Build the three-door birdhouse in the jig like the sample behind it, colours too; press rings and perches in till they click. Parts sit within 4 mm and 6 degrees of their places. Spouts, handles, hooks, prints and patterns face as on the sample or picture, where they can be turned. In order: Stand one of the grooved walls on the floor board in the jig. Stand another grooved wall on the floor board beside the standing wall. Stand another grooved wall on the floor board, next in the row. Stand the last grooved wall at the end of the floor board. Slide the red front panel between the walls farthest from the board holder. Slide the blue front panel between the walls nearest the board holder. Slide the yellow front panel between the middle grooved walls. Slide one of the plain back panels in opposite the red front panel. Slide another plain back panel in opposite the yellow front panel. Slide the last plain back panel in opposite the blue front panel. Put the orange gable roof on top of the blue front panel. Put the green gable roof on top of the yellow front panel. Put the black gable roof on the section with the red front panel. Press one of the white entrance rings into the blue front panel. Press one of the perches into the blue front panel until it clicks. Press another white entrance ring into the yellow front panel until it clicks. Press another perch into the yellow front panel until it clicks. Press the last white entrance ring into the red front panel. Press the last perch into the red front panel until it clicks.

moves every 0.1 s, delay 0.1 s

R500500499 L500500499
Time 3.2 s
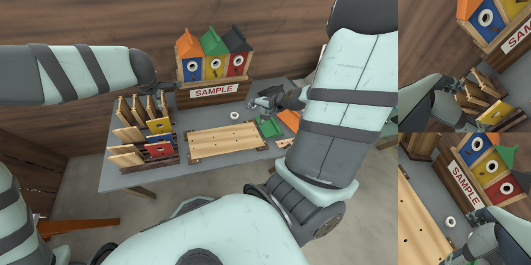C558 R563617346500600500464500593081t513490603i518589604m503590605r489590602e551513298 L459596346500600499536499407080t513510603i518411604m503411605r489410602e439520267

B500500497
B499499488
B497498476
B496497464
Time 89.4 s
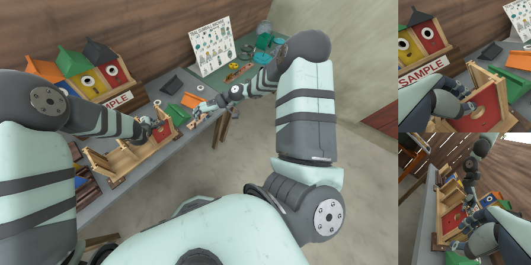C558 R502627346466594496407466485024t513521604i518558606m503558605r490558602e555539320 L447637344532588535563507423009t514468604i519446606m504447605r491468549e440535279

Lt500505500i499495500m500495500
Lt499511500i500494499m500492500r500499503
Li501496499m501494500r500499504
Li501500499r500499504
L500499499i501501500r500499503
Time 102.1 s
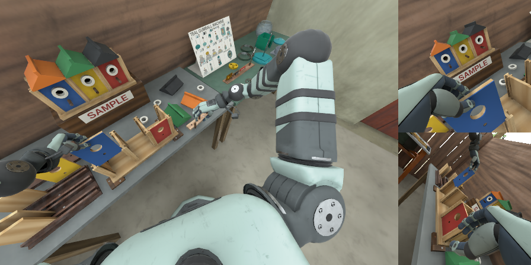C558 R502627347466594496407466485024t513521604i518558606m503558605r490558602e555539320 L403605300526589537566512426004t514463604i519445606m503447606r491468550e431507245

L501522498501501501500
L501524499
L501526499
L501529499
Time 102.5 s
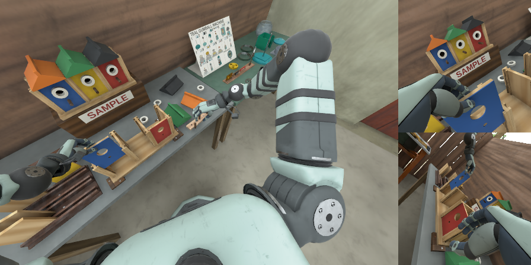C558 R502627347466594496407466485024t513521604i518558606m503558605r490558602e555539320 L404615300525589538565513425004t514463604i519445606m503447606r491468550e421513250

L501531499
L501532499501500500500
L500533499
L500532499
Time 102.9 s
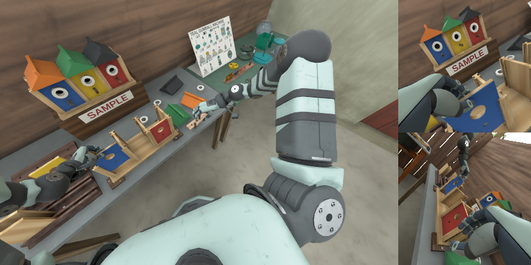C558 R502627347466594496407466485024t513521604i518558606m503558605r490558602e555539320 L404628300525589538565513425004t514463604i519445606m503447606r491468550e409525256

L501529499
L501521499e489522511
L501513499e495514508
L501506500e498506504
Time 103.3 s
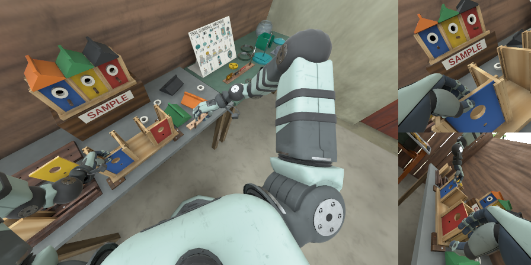C558 R502627346466594496407466485024t513521604i518558606m503558605r490558602e555539320 L404637300525589538565514425004t514463604i519445606m503447606r491468550e403535260

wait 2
L500501499
Lt500498499i499507498m500506498
Lt500499499i500502499m500502499
L500500499t500499500i500499500m500499500
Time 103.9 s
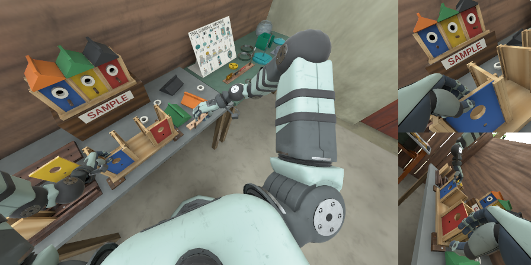C558 R502627347466594496407466485024t513521604i518558606m503558605r490558602e555540320 L404638300525589538565514425005t514465604i519446606m502447605r491468550e402535260

Lt500499499
Lt500499500i500499500m500499500
Lt500500499i500499500m500499500
Lt500502500i500497500m500497500
Lt499510500i500494500m500493500r500500502
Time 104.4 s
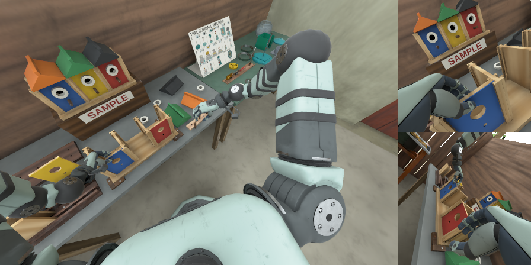C558 R502627347466594496407466485024t513521604i518558606m503558605r490558602e555539320 L404638300526589538565514425010t514466604i519443606m502444606r491468550e402535260

Lt499514500i501495499m502494499r500499504
Lt499511500i501499499m502497499
Lt499505501i501502500m502501500r500498503
L501494499t500504500i501500500m501499500r500499502
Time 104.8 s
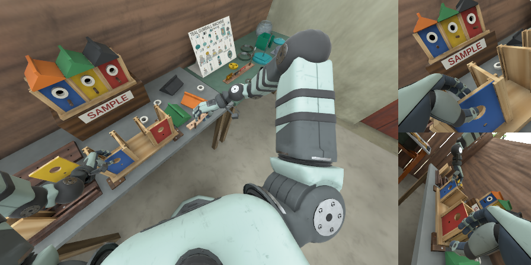C558 R502627347466594496407466485024t513521604i518558606m503558605r490558602e555539320 L404638300526589538565514425026t513478604i520440605m504439605r491467554e402535260

L500485499i500501500m501500500r500499502
L493477499500499499500t500502500m501500500
L483472499m500501500
L469477498499499497500m500501500
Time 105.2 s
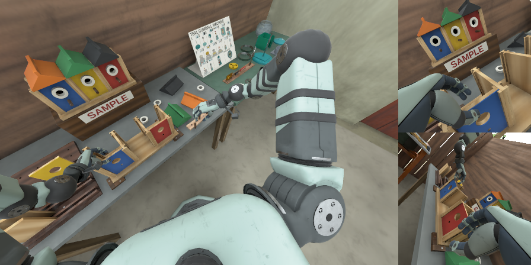C558 R502627346466594496407466485024t513521604i518558606m503558605r490558602e555539320 L401629300526589538566513426028t513481604i520440605m505440605r491466555e407526256

L456487498498498496500
L448494496498497496500
L447496495499497496500
L449498493499497497500
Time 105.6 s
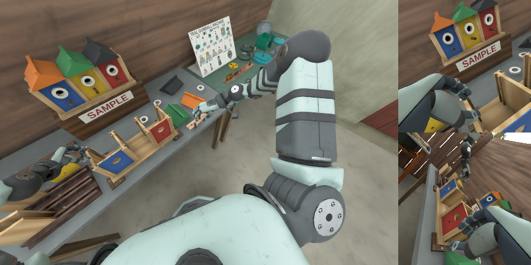C558 R502627347466594496407466485024t513521604i518558606m503558605r490558602e555540320 L381625299530588537569507428028t513481605i520440605m505440605r491466555e404524249

L449499491498497498500
L449501490498497499500
L450503490498497500500
L450505490498496500500
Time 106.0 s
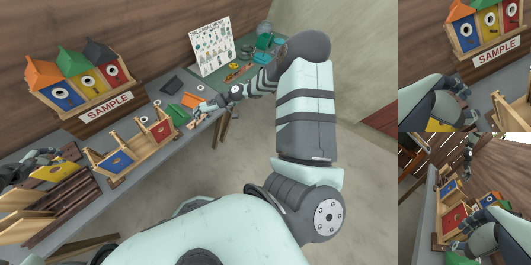C558 R502627347466594496407466485024t513521604i518558606m503558605r490558602e555540320 L359625295531588536572503431028t513481605i520440605m505440605r491466555e396530245

L450506489498496499500
L454507490498497499500
L460508491498497500500
L473510494
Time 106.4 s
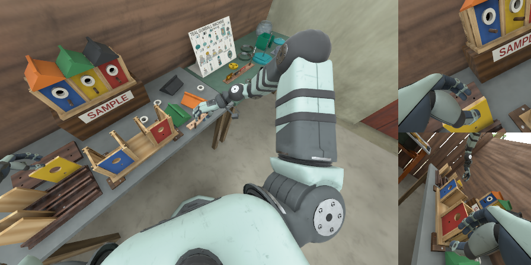C558 R502627347466594496407466485024t513521604i518558606m503558605r490558602e555540320 L340628291530589534575500434028t513481605i520440605m505440605r491466555e388539240

L487512497
L497509499
hold
hold
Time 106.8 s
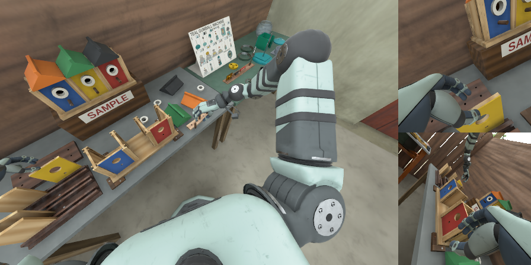C558 R502627347466594496407466485024t513521604i518558606m503558605r490558602e555539320 L336631290530589534576500435028t513481605i520440605m505440605r491466555e385543240

hold
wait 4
L502506500
L503512500499501499500
L502517500499502499500
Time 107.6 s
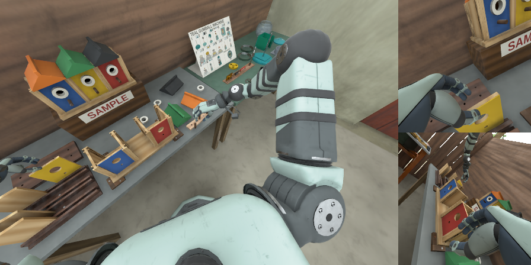C558 R502627347466594496407466485024t513521604i518558606m503558605r490558602e555540320 L336633291530589534575499434028t513481605i520440605m505440605r491466555e385545240

L501519500
L501517500
L501512499
L501507499
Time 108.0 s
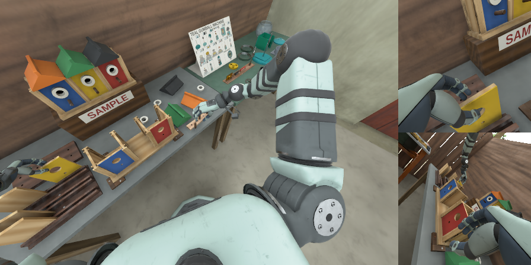C558 R502627347466594496407466485024t513521604i518558606m503558605r490558602e555539320 L337640291531589533574499433028t513481605i520440605m505440605r491466555e383550241

hold
hold
hold
Lt499491500i499504500m498504501r500501496
Lt500489500m498506500
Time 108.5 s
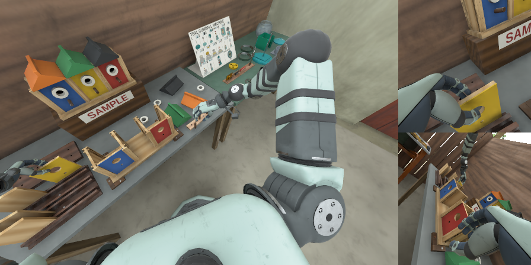C558 R502627347466594496407466485024t513521604i518558606m503558605r490558602e555539320 L337641291531589533575499433025t512479605i520441605m505441605r491466555e383551241

Lt500488499i499505500m498506499
Lt502487498i499505500m500507498r500501497
Lt502489497i499506499m500507498r500501497
Lt501491498i499506499m500506499r500501498
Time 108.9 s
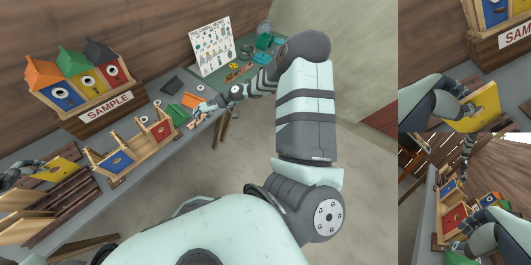C558 R502627347466594496407466485024t513521604i518558606m503558605r490558602e555539320 L337641291531589533574499433007t513467604i518447605m503448605r491468550e383550241

Lt502487496i500507498m500507498
Lt502484495
Lt502483493
Lt502482492
Lt502481492
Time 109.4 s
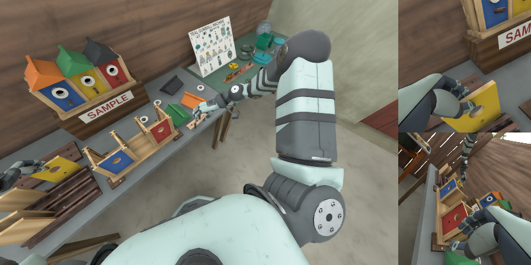C558 R502627347466594496407466485024t513521604i518558606m503558605r490558602e555539320 L337640291531589533574499433005t513465604i519447606m503447605r491468549e383550241

Lt502481491i499507498
L501499499
L501491499
L501480500
L502467502
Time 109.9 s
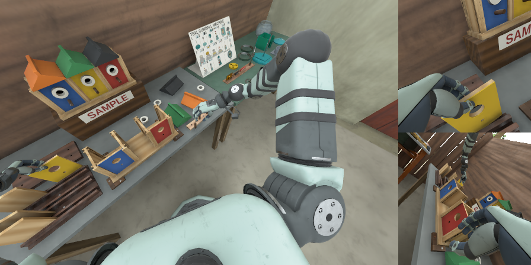C558 R502627347466594496407466485024t513521604i518558606m503558605r490558602e555539320 L337637291531589533574499433005t513464604i518447606m503447606r491468549e384547240

L504458505
L510455515501500499500
L516457525503500498500e519473509
L522461529503500497500
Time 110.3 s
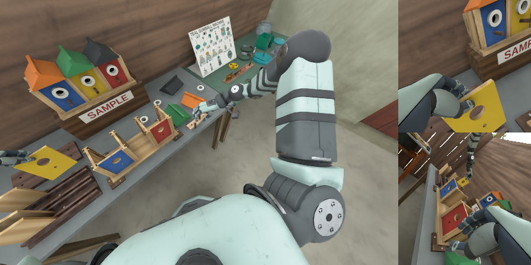C558 R502627347466594496407466485024t513521604i518558606m503558605r490558602e555540320 L340619297532588535575499433004t514463603i518445606m503447606r491468549e390535242

L526462529503500497500
L530461525502501497500
L533461520501501497500
L536464518500502497500
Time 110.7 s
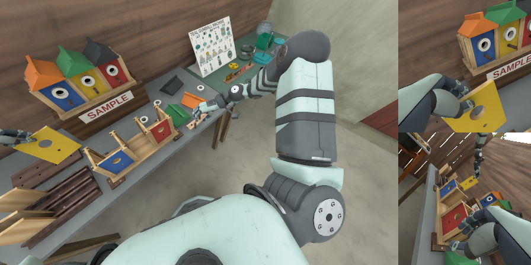C558 R502627346466594496407466485024t513521604i518558606m503558605r490558602e555540320 L352602308536586537574498433004t514463603i518445606m503447606r491468549e401524244

L540469518500502497500
L545477519498502497500
L548485519496503496500
L551495518495503495500
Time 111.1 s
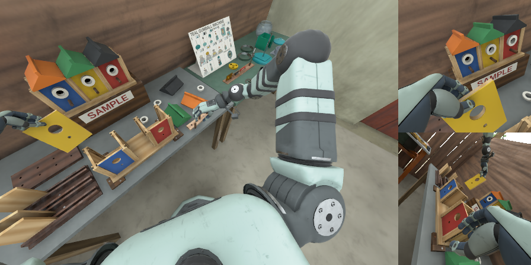C558 R502627347466594496407466485024t513521604i518558606m503558605r490558602e555540320 L370592316541585533572492431004t514463603i518445606m503447606r491468549e414515247

L552502517494503495500
L552505516494503495500
L552506516494503495500
L552506516493503495500e529499515
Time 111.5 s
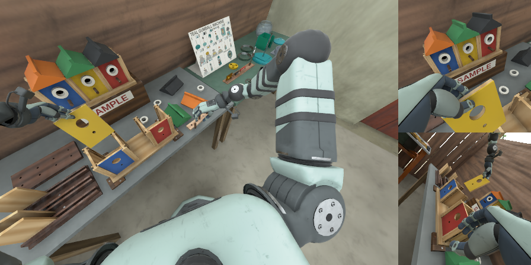C558 R502627346466594496407466485024t513521604i518558606m503558605r490558602e555540320 L392593323548584524568481429004t514463603i518445606m503447606r491468549e426512252

L551506516493503496500
L548506515494503496500
L541506513495503496500
L527509508497502497500
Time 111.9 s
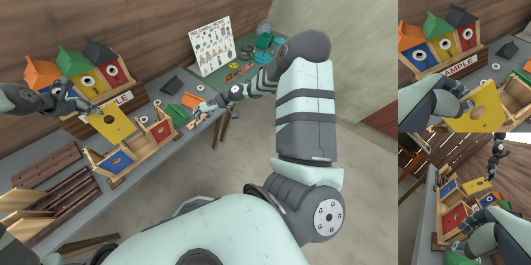C558 R502627346466594496407466485024t513521604i518558606m503558605r490558602e554539320 L412595330554583514563471428004t514463603i518445606m503447606r491468549e436512257

L513511503
L504509500499500499500
hold
hold
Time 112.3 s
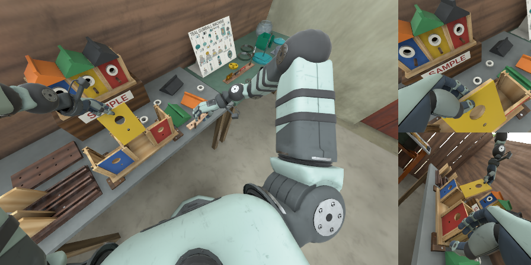C558 R502627346466594496407466485024t513521604i518558606m503558605r490558602e555539320 L416599331555582512563468429004t514463603i518445606m503447606r491468549e437513259

hold
hold
hold
hold
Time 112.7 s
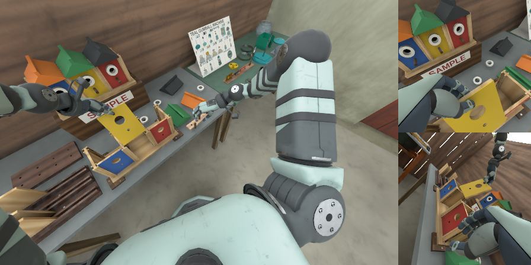C558 R502627346466594496407466485024t513521604i518558606m503558605r490558602e555539320 L416598331555582512563468429004t514463603i518445606m503447606r491468549e437513259

L499500498
hold
hold
hold
L501502499502500501500
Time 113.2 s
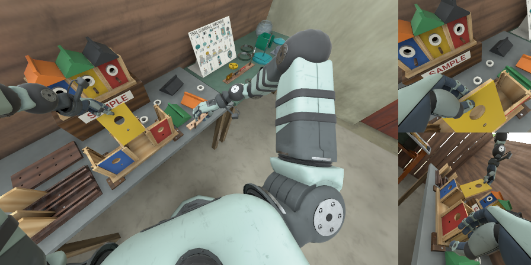C558 R502627346466594496407466485024t513521604i518558606m503558605r490558602e555539320 L416598331555582512563469429004t514463603i518445606m503447606r491468549e437513259

L501504498503500502500
L501505497503500503500
L500505497503500503500
L500504497
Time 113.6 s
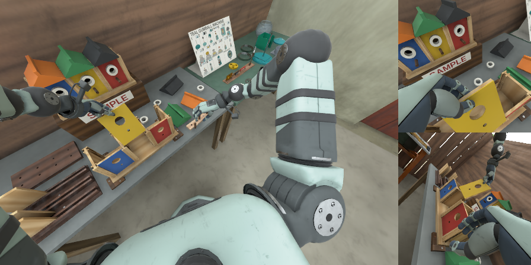C558 R502627346466594496407466485024t513521604i518558606m503558605r490558602e555539320 L416600331553584515563473427004t514463603i518445606m503447606r491468549e438513259

L501504498502500501500
hold
hold
L500501498
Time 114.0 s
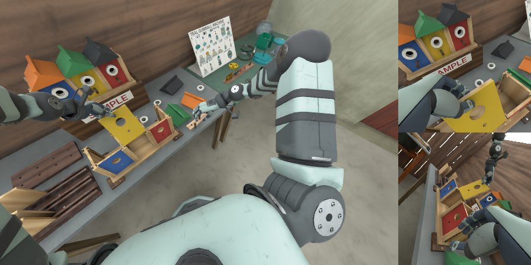C558 R502627346466594496407466485024t513521604i518558606m503558605r490558602e555539320 L416601330552584517564476427004t514463603i518445606m503447606r491468549e439513259

hold
hold
L500500499
hold
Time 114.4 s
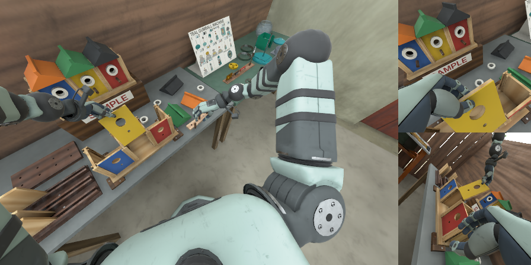C558 R502627346466594496407466485024t513521604i518558606m503558605r490558602e555539320 L416601330552584517564476427004t514463603i518445606m503447606r491468549e439513259

hold
L501502499501501501500
L501504499
L500503498500500501500
L498501497
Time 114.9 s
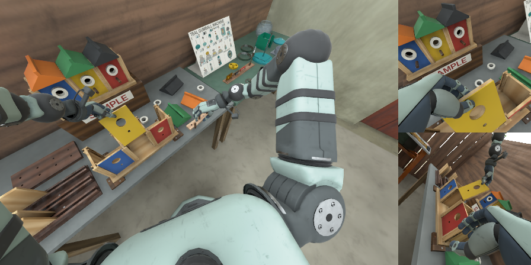C558 R502627346466594496407466485024t513521604i518558606m503558605r490558602e555539320 L416602330551584517563477426004t514463603i518445606m503447606r491468549e439513259

hold
hold
hold
L502502500499500502500
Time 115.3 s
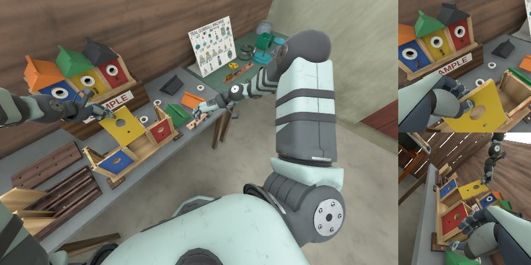C558 R502627346466594496407466485024t513521604i518558606m503558605r490558602e555539320 L415602330550585517564477427004t514463603i518445606m503447606r491468549e439513259

L504503501498500504500
L504502501500500505500
L504500499503500505500
L506499494507501506500
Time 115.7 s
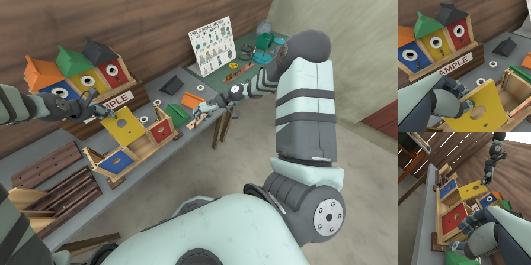C558 R502627346466594496407466485024t513521604i518558606m503558605r490558602e555539320 L416603330546587517565480427004t514463603i518445606m503447606r491468549e443513260

L509498490510502508500
L511498488510500510500e521493491
L512499487509497510500e519493489
L512499487509498509500e512493488
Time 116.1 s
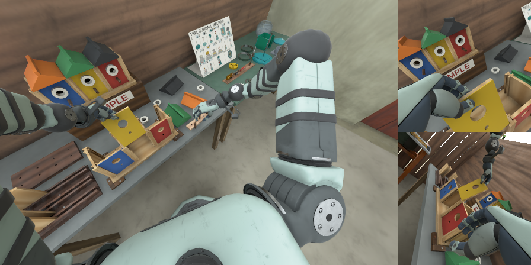C558 R502627346466594496407466485024t513521604i518558606m503558605r490558602e555539320 L420602327535589528566498425004t514463603i518445606m503447606r491468549e451510256

L511500487509501509500e504493489
L510501488508501508500e502495491
L509502489507500507500e502497493
L507503493e497498495
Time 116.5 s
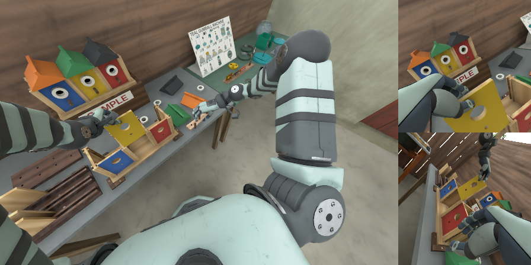C558 R502627347466594496407466485024t513521604i518558606m503558605r490558602e555540320 L424602323524589539565515426004t514463603i518445606m503447606r491468549e453508252

L504503496500500500500e491498497
L501502498499500498500
hold
hold
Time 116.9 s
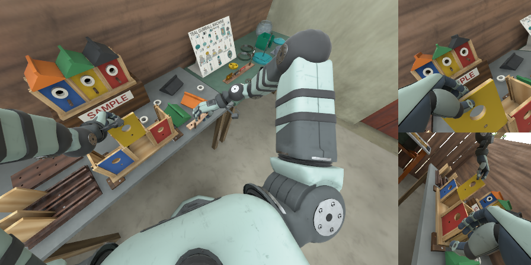C558 R502627347466594496407466485024t513521604i518558606m503558605r490558602e555540320 L426603322523589540566517426004t514463603i518445606m503447606r491468549e450507251

hold
hold
L500507499
L500514498e489506510
L501519498501501501500e481508512
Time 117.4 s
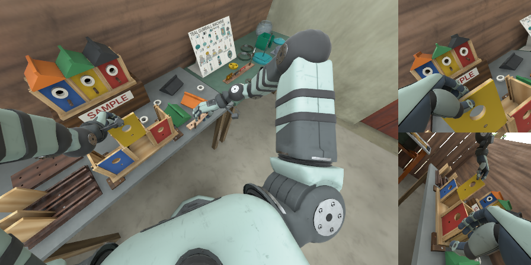C558 R502627347466594496407466485024t513521604i518558606m503558605r490558602e555539320 L426605322523589540565517426004t514463603i518445606m503447606r491468549e448509253

L500521499e483510515
L500524499
L501526499
L501529499
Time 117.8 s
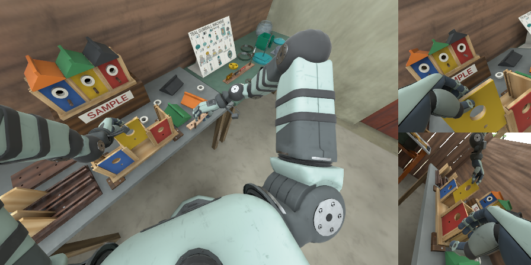C558 R502627347466594496407466485024t513521604i518558606m503558605r490558602e555539320 L426614322523589541565518426004t514463603i518445606m503447606r491468549e443514261

L500531499
L499533498
L499533498
L500531499
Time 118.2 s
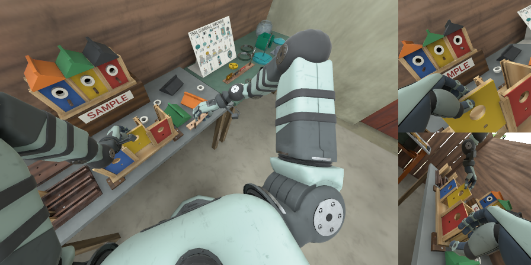C558 R502627346466594496407466485024t513521604i518558606m503558605r490558602e555539320 L426627322522589541565518426004t514463603i518445606m503447606r491468549e439524271

L500529499
L501522499
L500514498
L500506499
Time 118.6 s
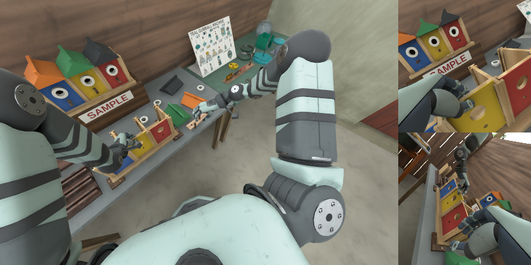C558 R502627346466594496407466485024t513521604i518558606m503558605r490558602e555539320 L426637322522589541565518426004t514463603i518445606m503447606r491468549e437532277

hold
hold
hold
hold
Lt500498499i500507498m500506498
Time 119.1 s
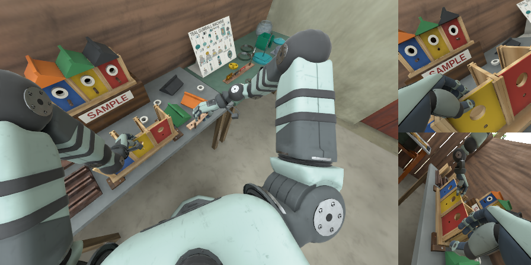C558 R502627347466594496407466485024t513521604i518558606m503558605r490558602e555539320 L426638322522589541565518426005t514463603i519445606m502447606r491468549e437532277

L500500499t500499500i500502500m500502500
Lt500499500i500499500m500499500
Lt500499499
Li500499500m500499500
Lt500501500i500499500m500499500
Lt500503500i499497500m500497500
Lt499511500i500494499m500493499r500500502
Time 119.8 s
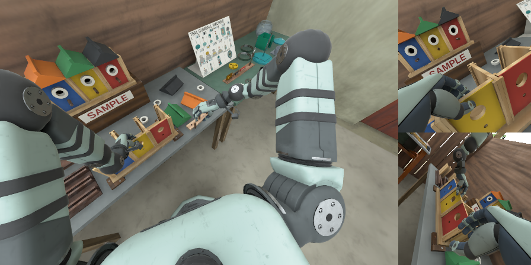C558 R502627346466594496407466485024t513521604i518558606m503558605r490558602e555539320 L426638322522589541565518426009t514465604i519443606m502445606r491468549e437532277

Lt499512500i501496499m502495499r500499504
Lt499510501i501499500m502498500
L500499499t499506501i501501500m502500500r500499504
L500492499t499505501m501500500r500499503
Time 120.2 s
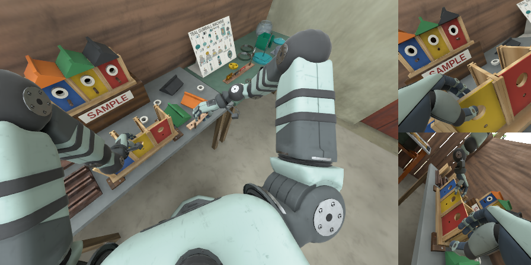C558 R502627346466594496407466485024t513521604i518558606m503558605r490558602e555539320 L426638322522589541565518426025t513477604i519439606m504440605r491467553e437532277

L499483498m501500500
L491475495499500499500t500502500i500501500
L480472490498499498500
L466479484498499497500
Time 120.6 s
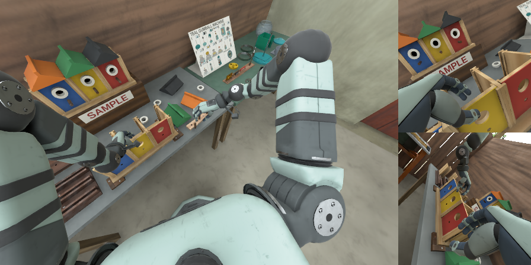C558 R502627346466594496407465485024t513521604i518558606m503558605r490558602e554539320 L423630320523589540565516426028t513481605i520440606m505440605r491466555e434523269

L457488479497499496500m500501500
L452493476496499495500
L452494475497499495500
L455495472497500496500
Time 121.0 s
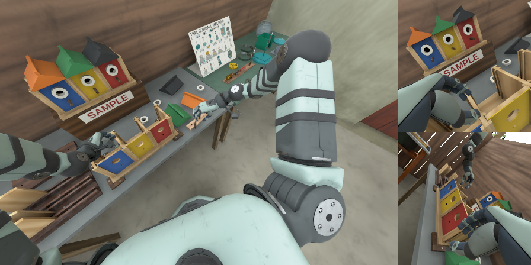C558 R502627346466594496407466485024t513521604i518558606m503558605r490558602e555539320 L406624312528589536567509426028t513481605i519441606m505441605r491466555e415520255

L457496468497500498500
L460497465498499499500
L462498462499499499500
L464499460499500499500
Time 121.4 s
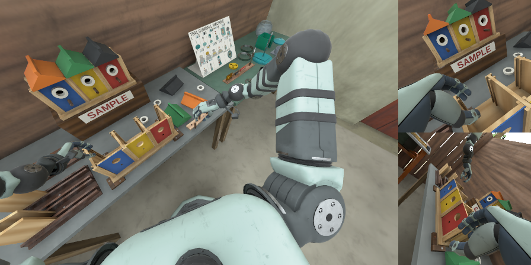C558 R502627347466594496407466485024t513521604i518558606m503558605r490558602e555539320 L388623298531589533568504426028t513481605i519441606m505441605r491466555e404520241

L466499459499500499500
L467500458499499500500
L467500458499499500500e489505480
L467501458e490508491
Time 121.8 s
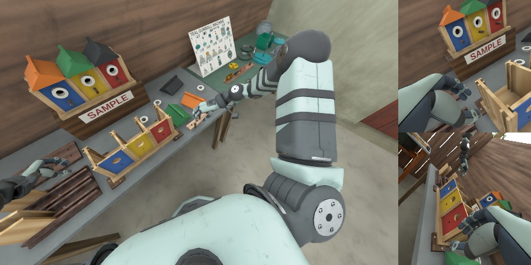C558 R502627347466594496407466485024t513521604i518558606m503558605r490558602e555540320 L374622281532589533568502427028t513481605i519441606m505441605r491466555e397522230

L467501459499500500500e489509490
L466502459
L466503458
L467506457499499499500e483519486
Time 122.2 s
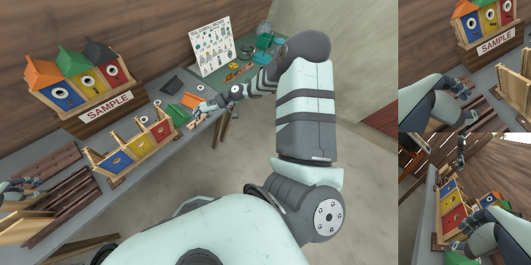C558 R502627347466594496407466485024t513521604i518558606m503558605r490558602e555540320 L359623264532589532568501427028t513481605i519441606m505441605r491466555e392526222

L468507458e483522487
L468508459e483524481
L469509459e483528479
L471509461e484529479
